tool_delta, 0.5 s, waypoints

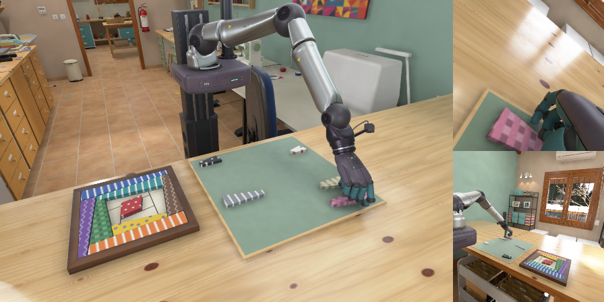R 342 523 592, 0 100 0, 31 0 -95, 25, tips 16 19 107, 16 74 108, 6 44 74, -10 41 66, -21 39 59. Base. Camera 536, -2 51 86, 100 3 0

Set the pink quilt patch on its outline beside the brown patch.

R500500500500500500491t501505500i502491500m500500499r500500500l500500500 B500500500
